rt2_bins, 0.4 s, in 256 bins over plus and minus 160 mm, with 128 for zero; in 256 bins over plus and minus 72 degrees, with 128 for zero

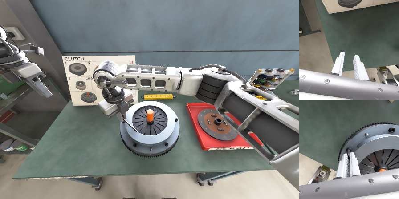R 366 116 139, 0 0 -100, 75 -66 0, 5. L 420 419 233, 0 0 -100, -34 -94 1, 24. Base. Head 0 45. Camera 121 0 495, 71 0 -71, 0 -100 0

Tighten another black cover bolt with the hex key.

0 127 132 128 128 128 39 255 128 128 128 128 128 128 200 128 128 128 128 128
